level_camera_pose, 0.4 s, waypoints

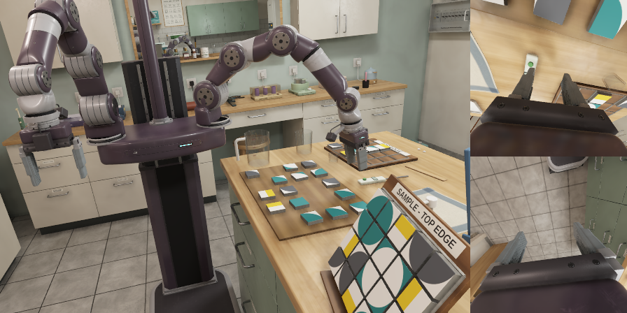R -444 283 721, 0 100 0, 97 0 22, 94. L 370 454 1040, 17 98 5, -27 0 96, 54. Base. Camera 515, -3 35 93, 100 9 0
R389571430500600500597500522094 L592613510517598505473500596054 B500500500

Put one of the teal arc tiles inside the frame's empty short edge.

L574617480514599505472500596054
